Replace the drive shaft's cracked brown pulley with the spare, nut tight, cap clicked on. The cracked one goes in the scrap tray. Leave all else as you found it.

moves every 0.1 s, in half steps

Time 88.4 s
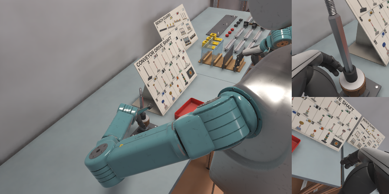C537 R607655499500600500446500584096t515488623i521606624m504606625e691596462 L482688456536590522552500415066t515494625i524413625m507413625e468628354

L524502515t500489500i500512500m500512500
L512500507t500490500i500505500m500505500
Lt500499500
Lt501492499i499504499m500504498
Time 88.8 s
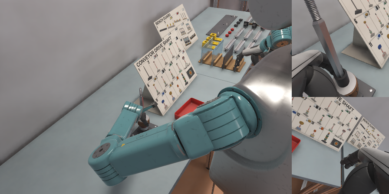C537 R607655499500600500446500584096t515488623i521606624m504606625e691596462 L485688458536591522553500415051t514487625i524421626m506421626e469630356

Lt502485498i499509499m500509498
L500496500t502482497i499510498m500510497
L500478500t502480497i499512499m500512498
L500454500
L500428500
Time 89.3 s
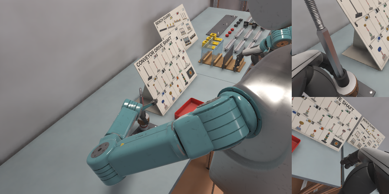C537 R607655499500600500446500584096t515488623i521606624m504606625e691596462 L485684458536591522553500415049t515485625i524422626m506422625e468628355

L501410502
L502400499e478456500
L502398499e479454501
L500400500e482458505
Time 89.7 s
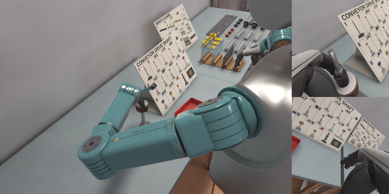C537 R607655499500600500446500584096t515488623i521606624m504606625e691595462 L485664458536591522553500415048t514486625i524422626m506422626e463620355

L501400502e485460507
L501398502e487460509
L500402500
L500420500
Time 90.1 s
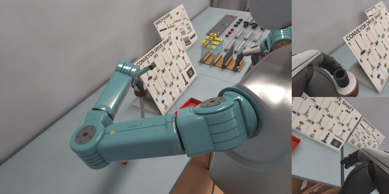C537 R607655499500600500446500584096t515488623i521606624m504606625e691596462 L485643458536591522552500415048t515486625i524423626m506422626e461612356

L500440500
L500468500
hold
hold
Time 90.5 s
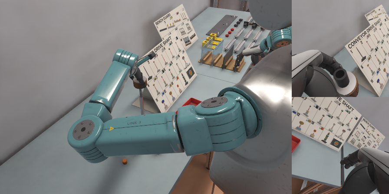C537 R607655499500600500446500584096t515488623i521606624m504606625e691596462 L485635458536591522552500415048t515486625i524423626m506422626e460609358

hold
L520500509500502500500
L544500517500504500500
L573502529500510500500
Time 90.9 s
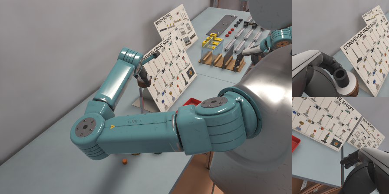C537 R607655499500600500446500584096t515488623i521606624m504606625e691596462 L491636461537591521550500414048t515486625i524423626m506422626e461610361

L594508535500514500500
L602522537501518502500e525518565
L598540535501522502500e529522560
L588558534500526500500e531530552
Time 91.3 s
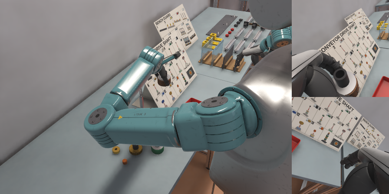C537 R607655499500600500446500584096t515488623i521606624m504606625e691595462 L509640467538591517540500408048t515486625i524423626m506422626e466614374

L582574531500530500500e534538545
L572582530500532500500t503480496i498511498e536538538
L566588529500534500500e538536537
L562592529501532502500e541534538
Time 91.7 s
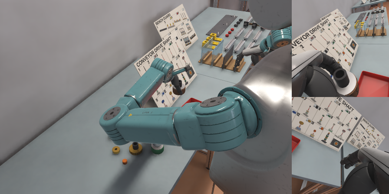C537 R607655499500600500446500584096t515488623i521606624m504606625e691595462 L527660474541591505514499401048t516486624i524423626m506423626e473622383

L559596529501532502500
L554596529500530500500
L552598526500526500500
L549600525501520502500
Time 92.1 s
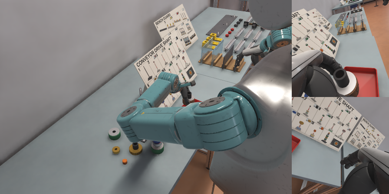C537 R607655499500600500446500584096t515488623i521606624m504606625e691596462 L539681480541591497494499400048t516486624i524423626m506423626e484629391

L544600524501516502500
L531590518500512500500
L519576511500508500500t501484498i499508499m500508498
L508556505t500495500i500503500m500503500
